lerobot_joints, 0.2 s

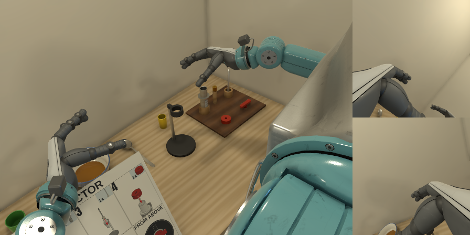R joints -1 35 -6 110 41 -31 70, 502 -249 368, 48 78 -41, 85 -53 0, 96, tips 15 -12 123, 21 106 124, 4 106 125. L joints 7 20 -3 105 97 -50 17, 448 113 457, -4 -100 -5, -99 5 -12, 96, tips 15 12 123, 21 -106 124, 4 -106 125. Torso joints 590. Base. Camera 18 343 857, 53 -55 -65, -77 -63 -10
{"right_j1.pos": -1.0, "right_j2.pos": 34.6, "right_j3.pos": -5.5, "right_j4.pos": 109.9, "right_j5.pos": 40.5, "right_j6.pos": -31.0, "right_j7.pos": 69.5, "right_grip.pos": 100, "right_thumb_x.pos": 15.0, "right_thumb_y.pos": -12.0, "right_thumb_z.pos": 123.1, "right_index_x.pos": 21.2, "right_index_y.pos": 105.6, "right_index_z.pos": 124.2, "right_middle_x.pos": 4.0, "right_middle_y.pos": 106.3, "right_middle_z.pos": 125.3, "left_j1.pos": 6.8, "left_j2.pos": 19.7, "left_j3.pos": -2.7, "left_j4.pos": 104.8, "left_j5.pos": 96.7, "left_j6.pos": -49.9, "left_j7.pos": 17.0, "left_grip.pos": 100, "left_thumb_x.pos": 15.1, "left_thumb_y.pos": 11.9, "left_thumb_z.pos": 123.1, "left_index_x.pos": 21.2, "left_index_y.pos": -105.6, "left_index_z.pos": 124.3, "left_middle_x.pos": 4.1, "left_middle_y.pos": -106.2, "left_middle_z.pos": 125.3, "t1.pos": 590.2, "forward.pos": 0.0, "left.pos": 0.0, "turn_left.pos": 0.0}

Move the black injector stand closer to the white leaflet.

{"right_j1.pos": -0.8, "right_j2.pos": 34.2, "right_j3.pos": -5.6, "right_j4.pos": 110.0, "right_j5.pos": 40.0, "right_j6.pos": -31.3, "right_j7.pos": 69.6, "right_grip.pos": 100, "right_thumb_x.pos": 15.0, "right_thumb_y.pos": -12.0, "right_thumb_z.pos": 123.1, "right_index_x.pos": 21.2, "right_index_y.pos": 105.6, "right_index_z.pos": 124.3, "right_middle_x.pos": 4.0, "right_middle_y.pos": 106.3, "right_middle_z.pos": 125.3, "left_j1.pos": 6.8, "left_j2.pos": 19.8, "left_j3.pos": -2.5, "left_j4.pos": 104.6, "left_j5.pos": 97.0, "left_j6.pos": -50.0, "left_j7.pos": 16.8, "left_grip.pos": 100, "left_thumb_x.pos": 15.1, "left_thumb_y.pos": 11.9, "left_thumb_z.pos": 123.1, "left_index_x.pos": 21.2, "left_index_y.pos": -105.6, "left_index_z.pos": 124.3, "left_middle_x.pos": 4.1, "left_middle_y.pos": -106.1, "left_middle_z.pos": 125.3, "t1.pos": 590.2, "forward.pos": -3.0, "left.pos": -24.7, "turn_left.pos": -4.4}
